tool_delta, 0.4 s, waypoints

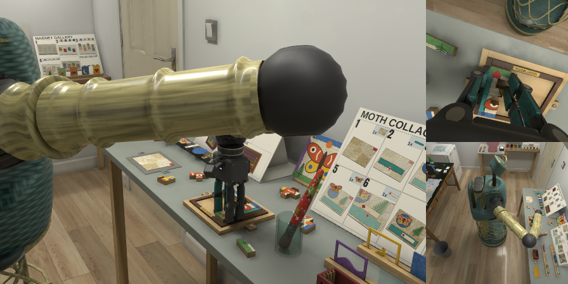R 44 518 987, -1 100 0, -52 0 86, 39. Camera 1355, 0 33 95, 100 -1 0

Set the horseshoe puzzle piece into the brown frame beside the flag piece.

R500500502500500500495
